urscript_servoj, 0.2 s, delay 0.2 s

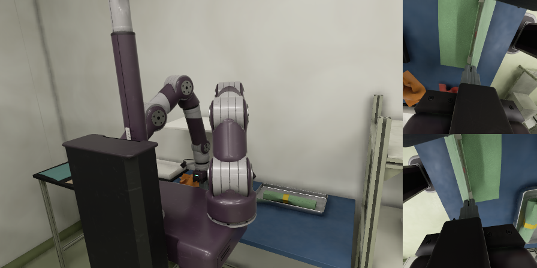R joints -24 24 44 87 0 25 -66, 399 -38 907, 0 0 -100, 100 -1 0, 2. L joints -14 45 1 120 0 13 -75, 398 104 905, 0 0 -100, -100 -1 0, 2. Torso joints 767. Base. Camera -503 -461 1480, 82 51 -27, 51 -86 -6
servoj([-0.4169, 0.4194, 0.7671, 1.5241, 0.0086, 0.4308, -1.1543]) # right
rq_move(249) # right
servoj([-0.2470, 0.7895, 0.0239, 2.1021, 0.0006, 0.2212, -1.3169]) # left
rq_move(249) # left
set_torso([0.767])
set_base([0.000, 0.000, 0.0000])

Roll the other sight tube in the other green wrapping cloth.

servoj([-0.3947, 0.5450, 0.7512, 1.4159, 0.0036, 0.4244, -1.1717]) # right
rq_move(250) # right
servoj([-0.2334, 0.8944, 0.0268, 1.9901, -0.0057, 0.2210, -1.3243]) # left
set_base([0.000, 0.000, -0.0001])
